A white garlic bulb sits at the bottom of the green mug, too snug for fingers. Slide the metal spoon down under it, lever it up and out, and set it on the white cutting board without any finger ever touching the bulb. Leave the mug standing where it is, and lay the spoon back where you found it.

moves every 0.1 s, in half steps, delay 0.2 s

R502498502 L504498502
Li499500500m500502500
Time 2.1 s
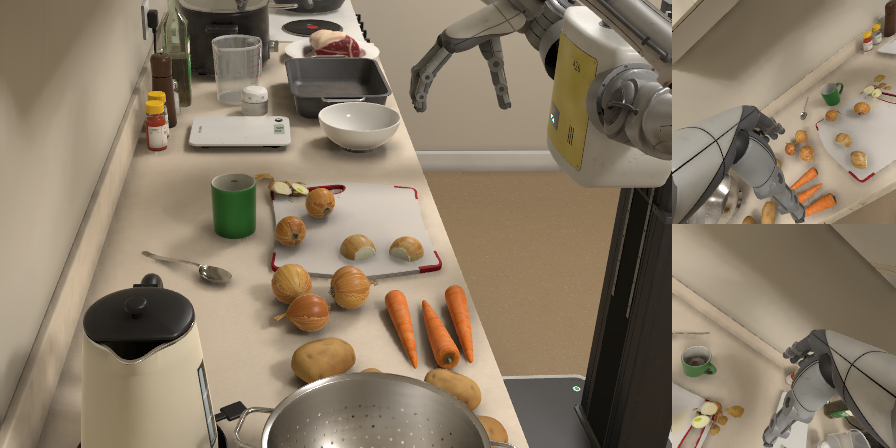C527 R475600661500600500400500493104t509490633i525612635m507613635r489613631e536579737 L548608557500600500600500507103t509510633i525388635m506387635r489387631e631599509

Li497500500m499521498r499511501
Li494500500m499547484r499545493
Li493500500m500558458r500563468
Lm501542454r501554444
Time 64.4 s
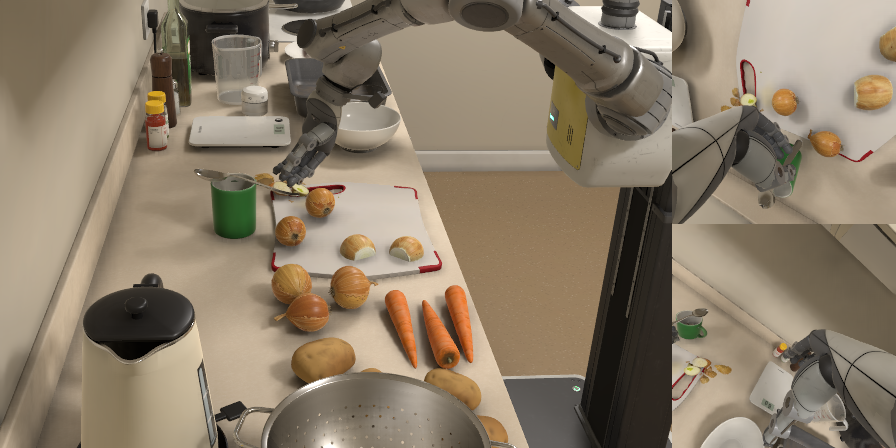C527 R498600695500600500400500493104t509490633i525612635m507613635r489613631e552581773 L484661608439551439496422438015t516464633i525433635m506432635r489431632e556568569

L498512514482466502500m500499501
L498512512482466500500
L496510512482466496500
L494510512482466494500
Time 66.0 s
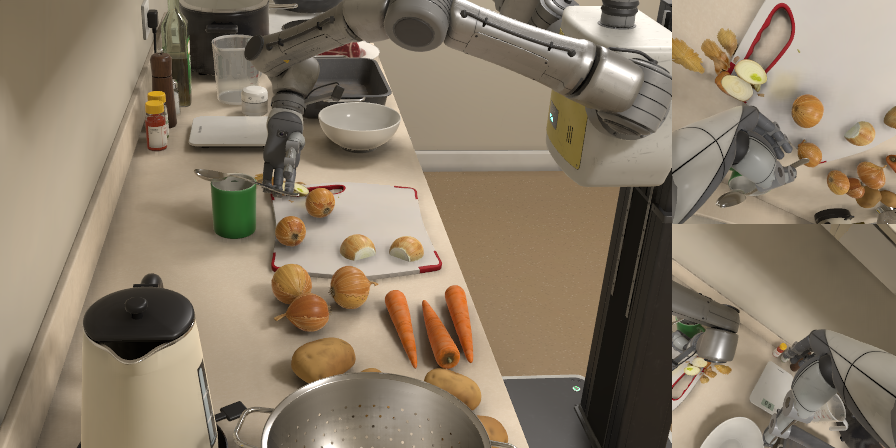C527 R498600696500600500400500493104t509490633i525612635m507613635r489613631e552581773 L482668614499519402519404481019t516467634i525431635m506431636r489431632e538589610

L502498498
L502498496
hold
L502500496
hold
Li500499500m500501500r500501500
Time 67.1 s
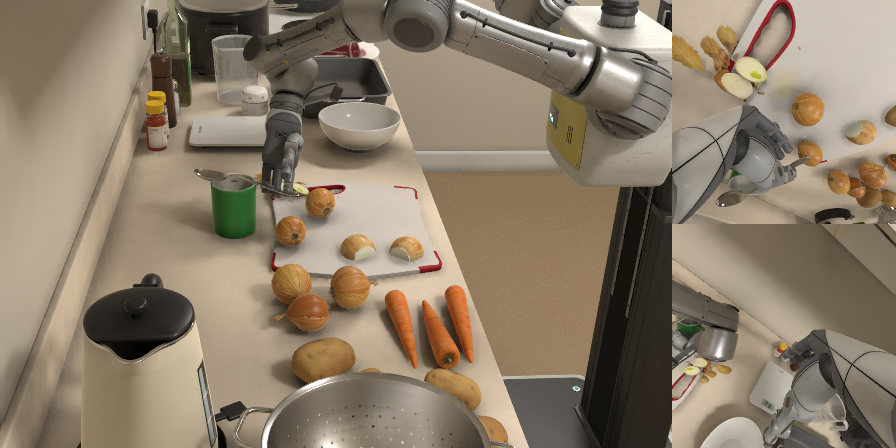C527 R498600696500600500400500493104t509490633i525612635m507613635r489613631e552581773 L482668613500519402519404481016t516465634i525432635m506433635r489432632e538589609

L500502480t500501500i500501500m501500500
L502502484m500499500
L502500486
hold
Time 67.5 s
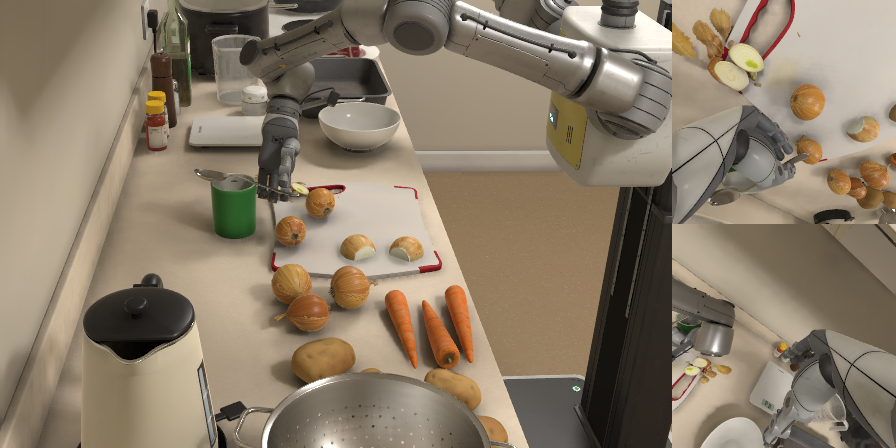C527 R498600695500600500400500493104t509490633i525612635m507613635r489613631e552581773 L481669609500520402520404481011t517462633i525434635m507435635r489433632e538590606

hold
L502498498t500501500i500499500r500501500
Lt500498500i500503500m500503500r500505500
Lt501496500i500504500m500505500r500506500
Lr500506500
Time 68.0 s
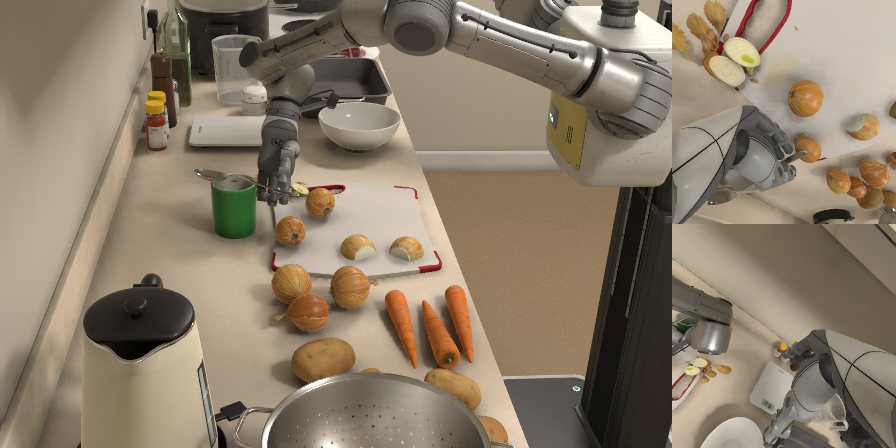C527 R498600696500600500400500493104t509490633i525612635m507613635r489613631e552581773 L481669608500520402520404481016t516465634i525433635m506433635r489433632e538589605

Lt500497500i500504500m500505500r500506500
Lt500497500i500504500m500505500r500506500
Li500504500m500505500
Lt500497500i500505500m500505500
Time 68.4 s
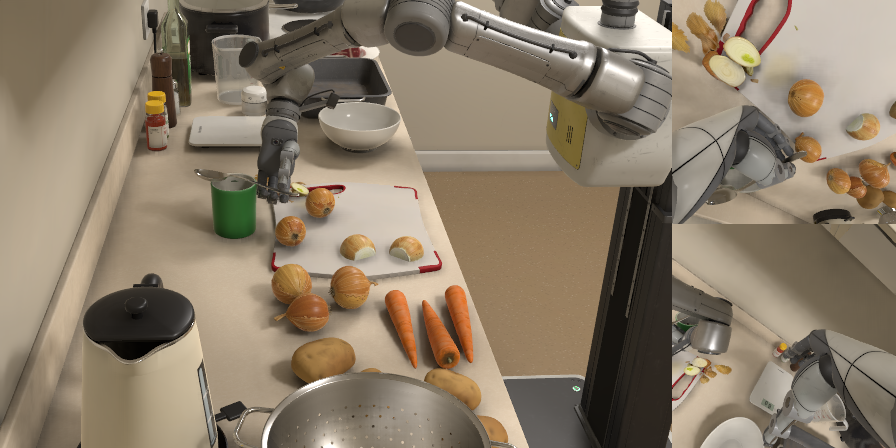C527 R498600696500600500400500493104t509490633i525612635m507613635r489613631e552581773 L480669608500520402520404481008t517462634i525437635m506438635r489440632e538589605

Lt500497500i500505500
Lt500500501i500503500m500501500r500501499
Lt500494498i499502499m500501499r500504499
Lt501487495i499504497m500503498
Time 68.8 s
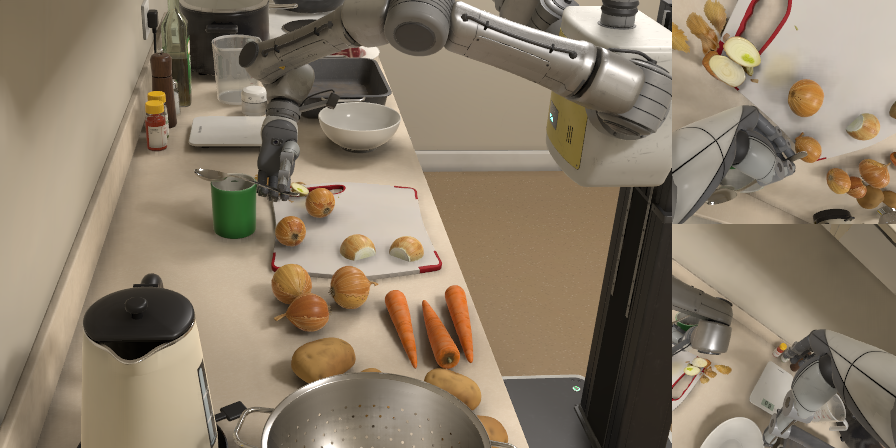C527 R498600696500600500400500493104t509490633i525612635m507613635r489613631e552581773 L480669608500520402520404481001t517460634i525443636m506444636r489444632e538589605

Lt502483493i499506496m500504497r500502499
Lt501485494i499507497r500504498
Lt501485495i498508498m499506498
Lt501486495i498508497r500503498
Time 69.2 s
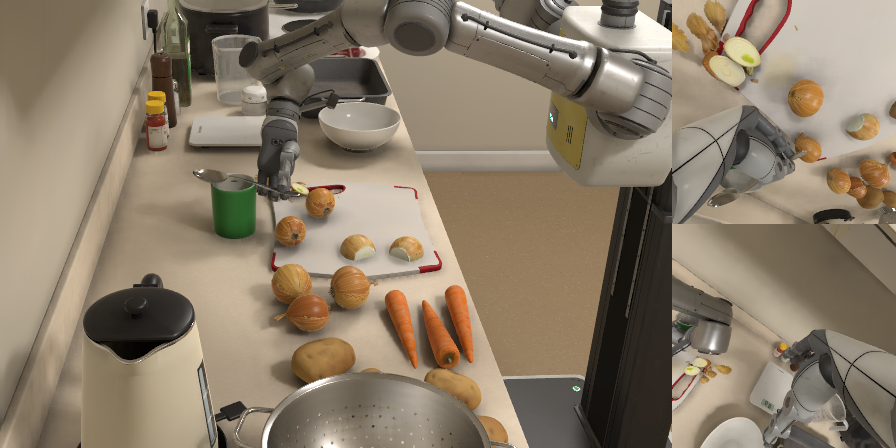C527 R498600696500600500400500493104t509490633i525612635m507613635r489613631e552581773 L480669608500520402520404481000t517458634i525443635m507444635r489445632e538589605

Lt501486495
Lt501485495m500505498r500502499
Lt501485494r500501499
L502496498t501485494
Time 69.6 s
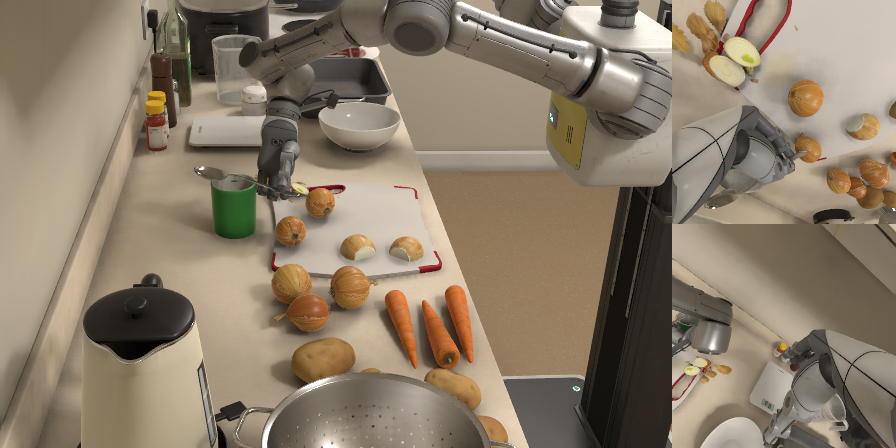C527 R498600696500600500400500493104t509490633i525612635m507613635r489613631e552581773 L480669608500520402520404481000t517458634i524444635m506445635r488446631e538589605

L502492498t501485494m500505497r501502499
L504486498t501485494
L504482498t501485494r500502499
L502480498t500485495
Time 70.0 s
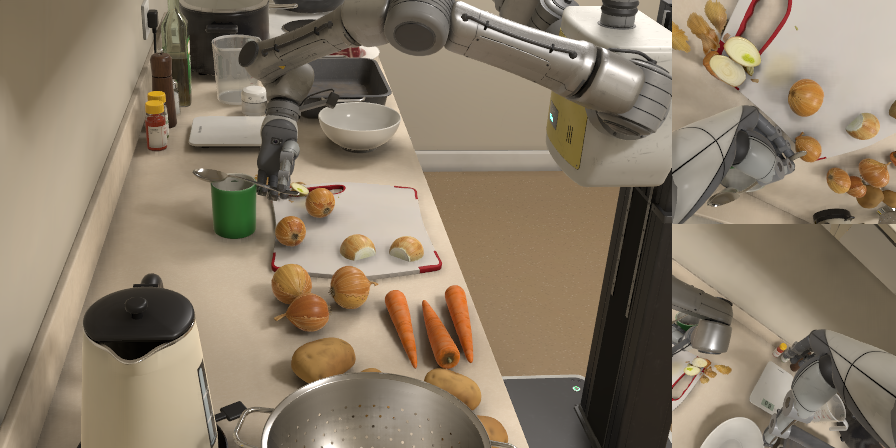C527 R498600696500600500400500493104t509490633i525612635m507613635r489613631e552581773 L480669608500520402520404481000t517458634i524444635m506445636r488445631e538589605

L502478498t500485495i499507498
L504478498t500485495
L504482498t500485494
L502486498t500485494
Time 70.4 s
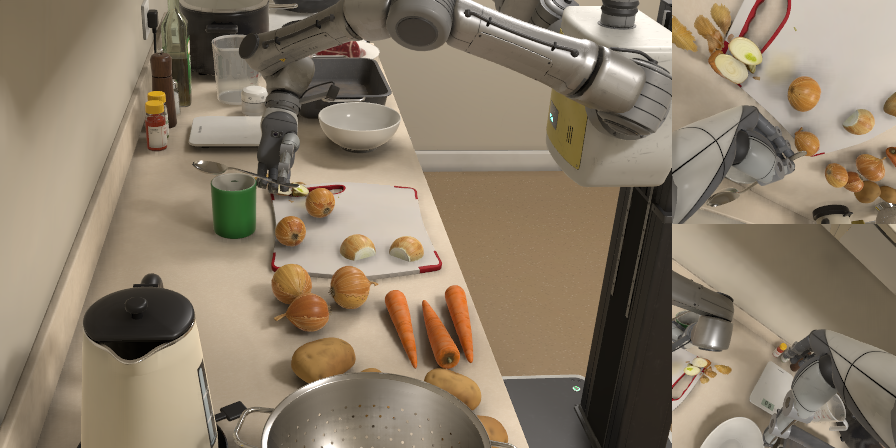C527 R498600696500600500400500493104t509490633i525612635m507613635r489613631e552581773 L480665608500520402520404481000t517458634i524443635m507444635r488445631e538587605

Lt500485494
Lt500485495
Lt500485495
Lt500485495
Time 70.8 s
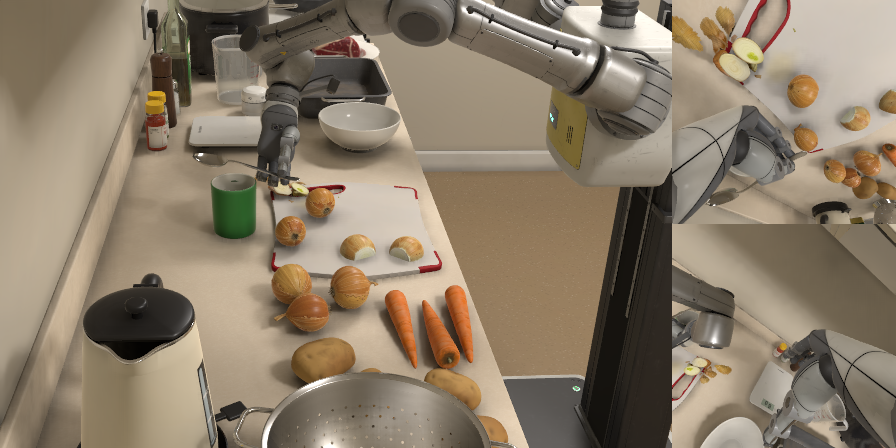C527 R498600696500600500400500493104t509490633i525612635m507613635r489613631e552581773 L480662608500520402520404481000t517458634i525444635m507444635r488445631e539585605

L504496494500502500500t502475489i497512494m499508496r500503499
L504494492498506496500t503469484i497516492m499510494
L502488486498512492500t503468484r501504498
L504482478498518488500t503468484i496517492m499511494
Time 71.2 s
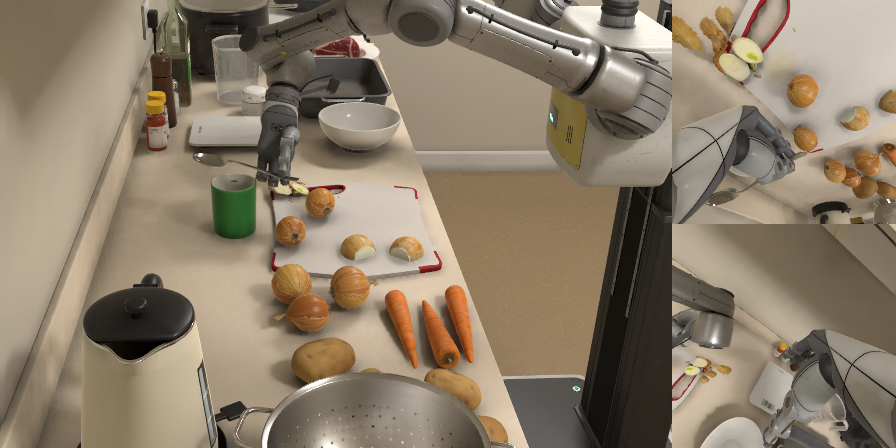C527 R498600696500600500400500493104t509490633i525612635m507613635r489613631e552581773 L481662608499520402520404481000t517458634i524444635m507444635r488445631e539585604

L504476472498522484500t503468484i493515493r501505498
L504474466498526482500t503468484
L504472464496530480500t503468484
L504470464496530478500t503468484i492515492
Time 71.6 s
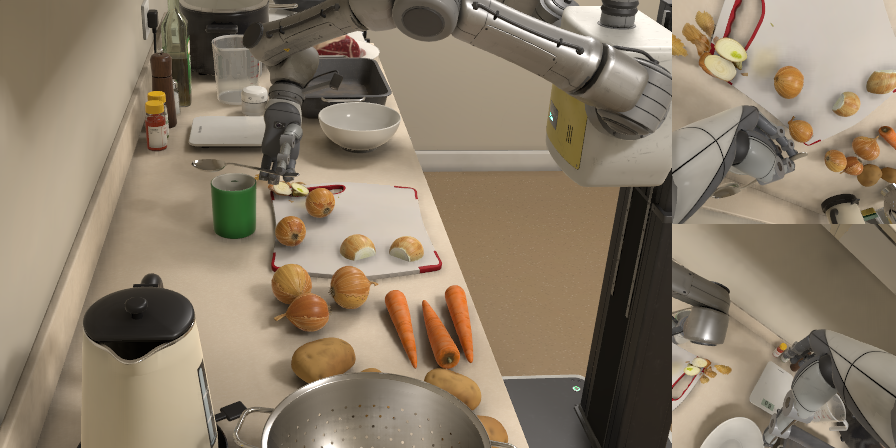C527 R498600696500600500400500493104t509490633i525612635m507613635r489613631e552581773 L480659604491518402511402481000t517457634i530446634m505444635r489444631e541582600

L504470464496530478500t503468484i492516492
L504468464496530480500t503468484
L504468464496530480500t503468484i494518491m501511494
L504470462496530478500t503468484r500505498
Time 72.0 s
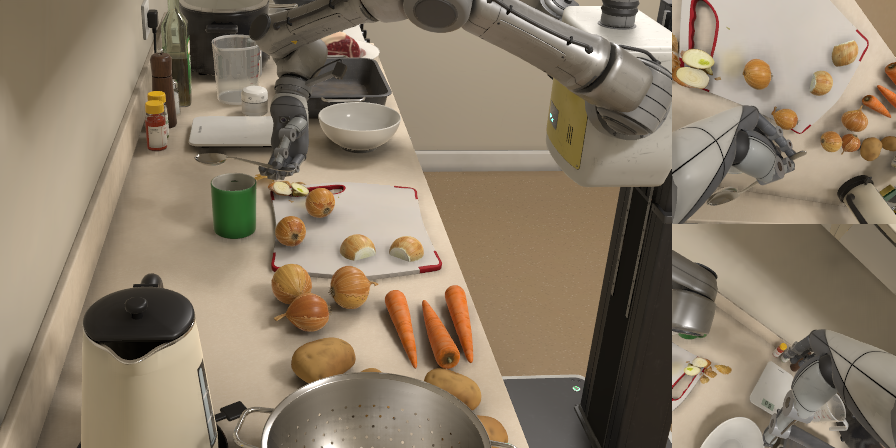C527 R498600696500600500400500493104t509490633i525612635m507613635r489613631e552581773 L480653596470519407489402483000t517457633i527444635m505445635r489445631e544576592

L502470464496530480500t503468484
L498472466496530482500t503468484
L494476468496530482500t503468484
L490480472496532484500t503468484
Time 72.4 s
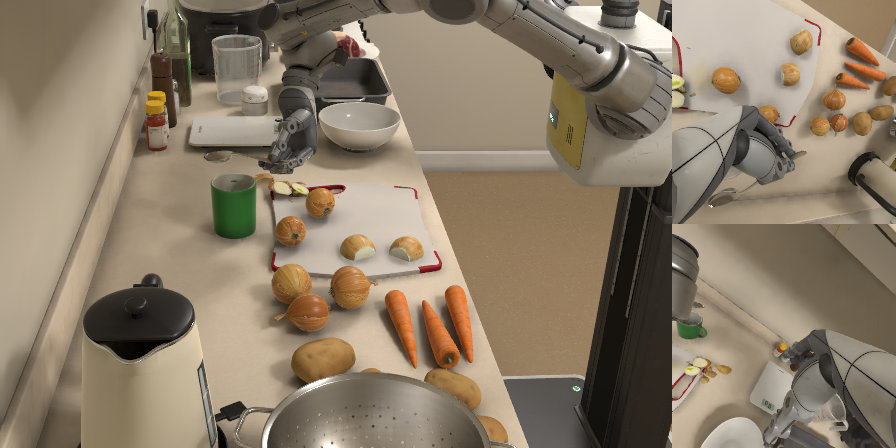C527 R498600695500600500400500493104t509490633i525612635m507613635r489613631e552581773 L479647589452523415470405491000t517457633i526444635m506445635r489445631e549570583

L484482474498534486500t503468484
L480484476498534488500t503468484
L478486478498534490500t503468484
L476486478496536490500t503468484
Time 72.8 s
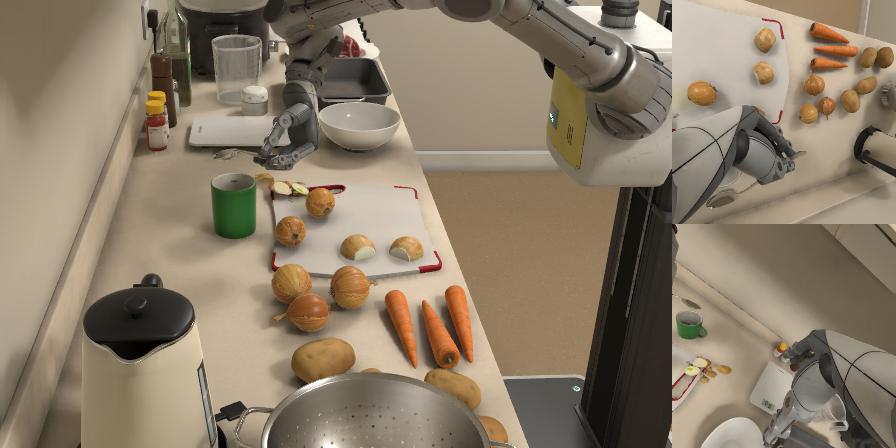C527 R498600695500600500400500493104t509490633i525612635m507613635r489613631e552581773 L477643584438527426459409501000t517457633i526444635m506445635r489446631e553568575

L476486478496536488500t503468484
L478486478498536488500t503468484
L476486480498536492500t503468484i494519491e514502470
L476486482496536494500t503468484m499510495
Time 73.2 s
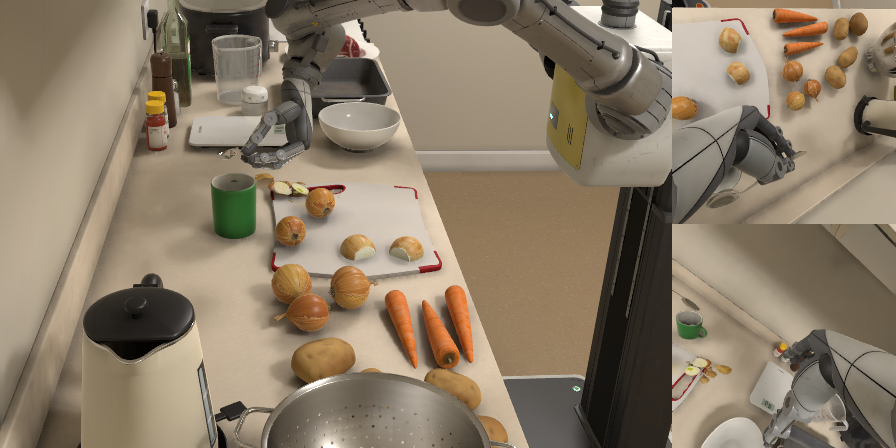C527 R498600695500600500400500493104t509490633i525612635m507613635r489613631e552581773 L470640580422533447452414516000t517457633i526444635m506445635r489446631e556568568

L476486488492536496500t503468484
L476486494492536500500t503468484
L476486498492536504500t503468484i493519490m501511494
L476488500490536506500t503468484m501511494
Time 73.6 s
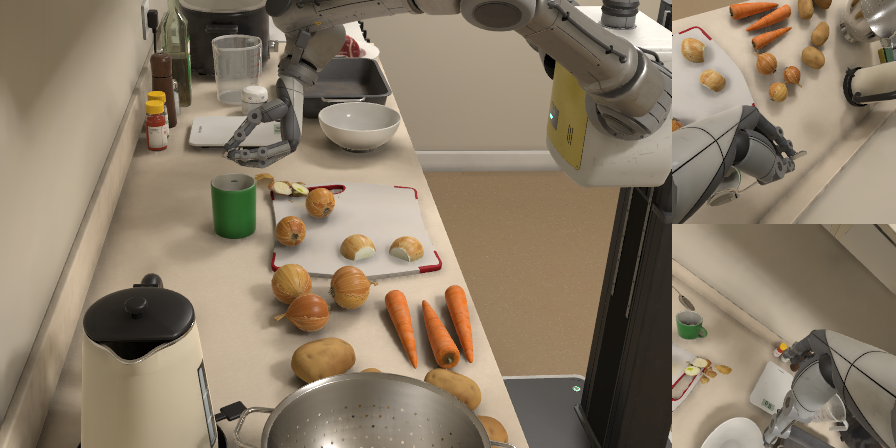C527 R498600695500600500400500493104t509490633i525612635m507613635r489613631e552581773 L464638577413537468454417531000t517457634i527445635m505445635r489445631e560568561

L478486502488534506500t503468484
L482484506488532508500t503468484m498509495
L486482510486530512500t503468484
L490480512482526514500t503468484
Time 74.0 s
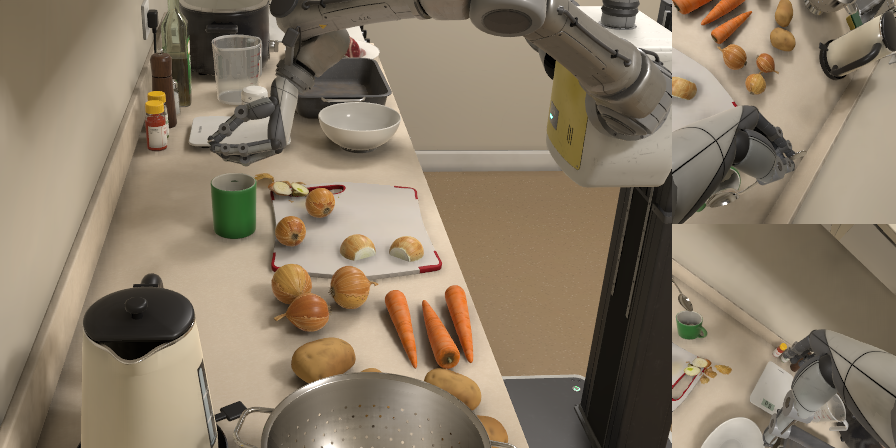C527 R498600695500600500400500493104t509490633i525612635m507613635r489613631e552581773 L458635578406532489467419548000t517457634i526444635m508445635r489446631e562568557

L496478514478522516500t503468484m498510495
L500476518476518520500t503468484
L502476520474516522500t503468484e498482526
L502476520474514520500t503468484m500511494e494484530
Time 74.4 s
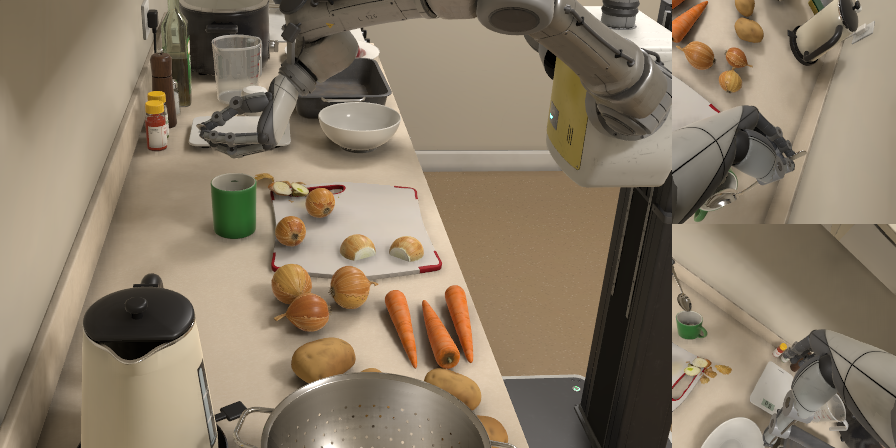C527 R498600695500600500400500493104t509490633i525612635m507613635r489613631e552581773 L454631581403523505485425564000t517457634i526444635m507445635r489446631e565567556

L504480524472512520500t503468484e490488530
L508482526470508520500t503468484e484492536
L510484528470504518500t503468484e481492544
L512484530468502518500t503468484
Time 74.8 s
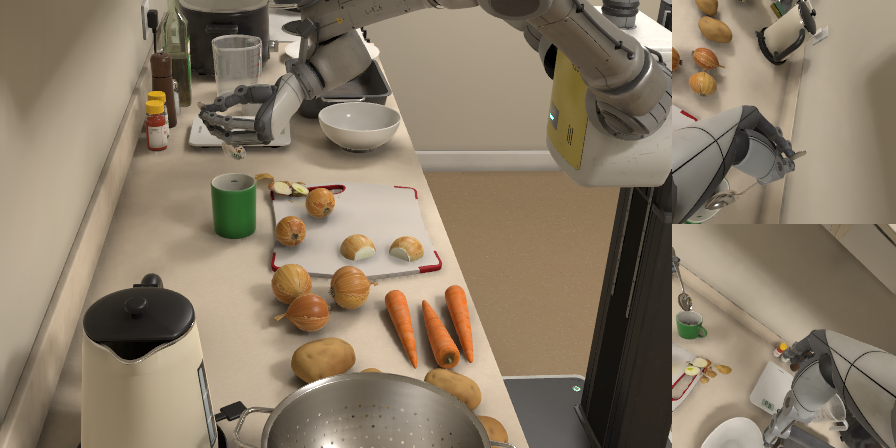C527 R498600695500600500400500493104t509490633i525612635m507613635r489613631e552581773 L454626586401510513504438579000t517457634i526444635m505445635r489446631e564563561

L514484534468500518500t503468484
L514486534468500518500t503468484
L514490532468500518500t503468484
L514494530468498518500t503468484
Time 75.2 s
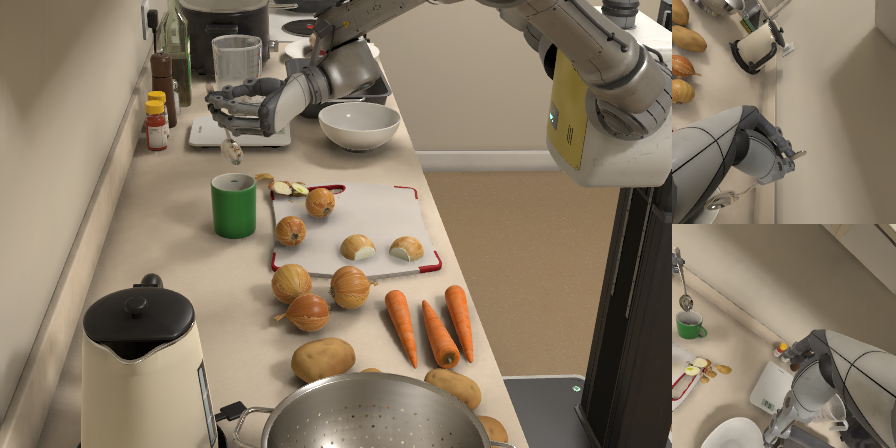C527 R498600695500600500400500493104t509490633i525612635m507613635r489613631e552581773 L456622592401501514513460591000t517457634i526444635m506445635r489446631e561561570

L512500528472498516500t503468484
L512504524476500512500t503468484
L510506518482500508500t503468484
L508504512488500506500t503468484e484510532
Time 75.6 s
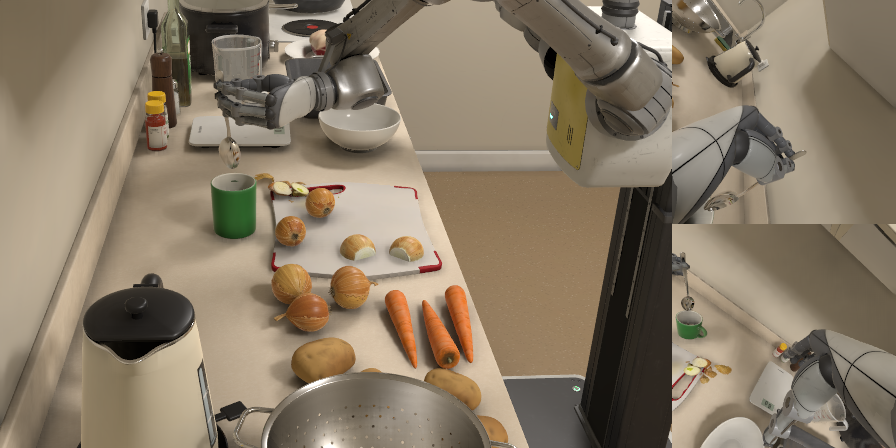C527 R498600695500600500400500493104t509490633i525612635m507613635r489613631e552581773 L458621598401493515516482597000t517457634i526444635m506445635r489446631e556562581

L506504506t503468484
L504500502498500502500t503468484
Lt503468484
Lt503468484
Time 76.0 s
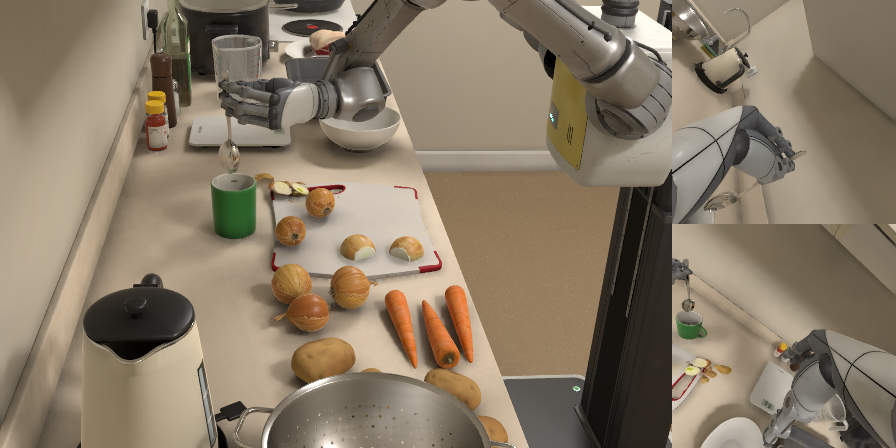C527 R498600695500600500400500493104t509490633i525612635m507613635r489613631e552581773 L460622603402490516517495598000t517457634i526444635m506445635r489446631e553563588

Lt503468484
L502504498498500500500t503468484
L500510500492500500500t503468484
L500518502486500500500t503468484
L502526506486500502500t503468484
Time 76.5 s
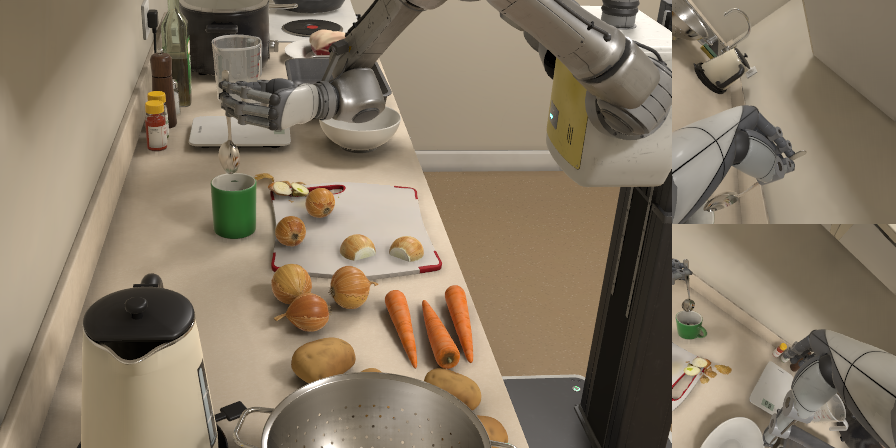C527 R498600695500600500400500493104t509490633i525612635m507613635r489613631e552581773 L460623603402490516517496598000t517457634i526444635m506445635r489446631e553563588

L506532508486500506500t503468484i495520490
L508536514484500506500t503468484
L508540514486500506500t503468484
L506542510488498504500t503468484m500509495r500502499
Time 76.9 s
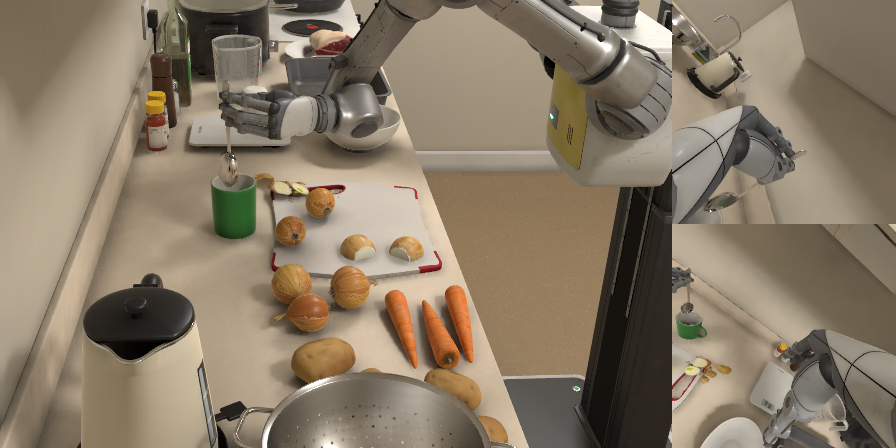C527 R498600695500600500400500493104t509490633i525612635m507613635r489613631e552581773 L459627604402490517517505598000t517457634i526444635m506446635r489446631e549568592

L504544504t503468484i497520490
L504540502498500502500t503468484r500501500
L504534498t503468484
L502528494504500500500t502468484
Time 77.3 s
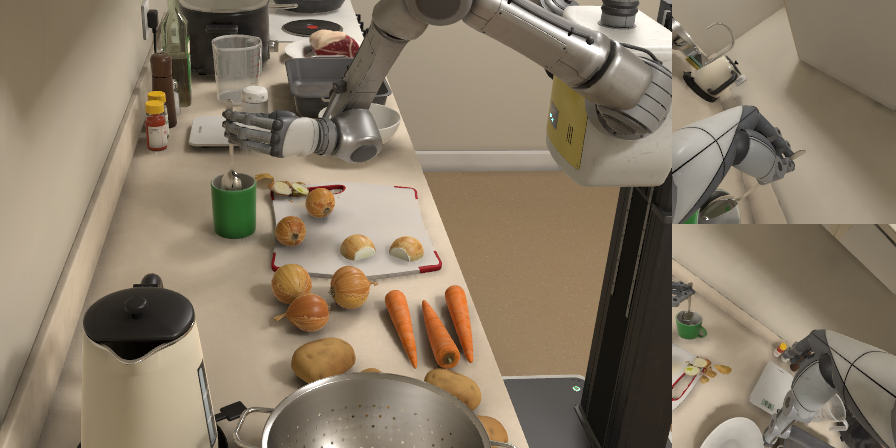C527 R498600696500600500400500493104t509490633i525612635m507613635r489613631e552581773 L460638607402489518516515598000t517457634i524443635m506446635r489448630e544576598

L500522488508500496500t502468484r500502499
L498518482514500494500t502468484r500503499
L498516480516500494500t502468484
L498514482516500496500t502468484e498508484
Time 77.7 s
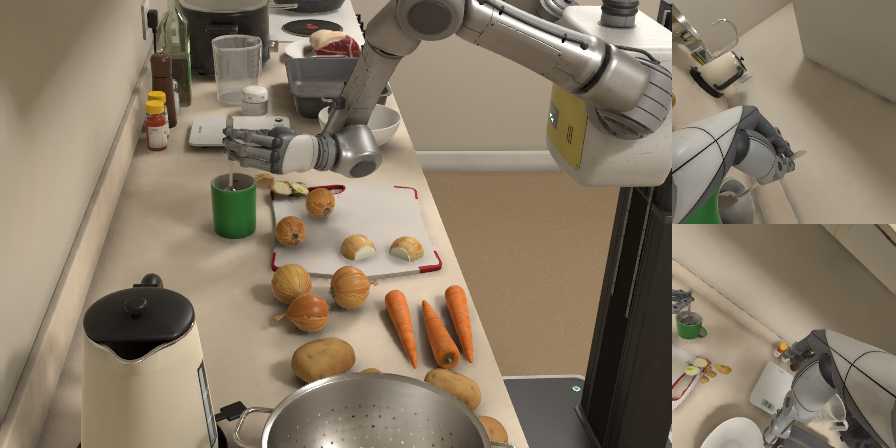C527 R498600696500600500400500493104t509490633i525612635m507613635r489613631e552581773 L460644606402489518516513598000t517457634i523444635m506445635r489447631e541581597

L498516484514500496500t502468484
L498518486514500496500t502468484r500504498
L498514488512500496500t502468484
L500506490512502496500t502468484
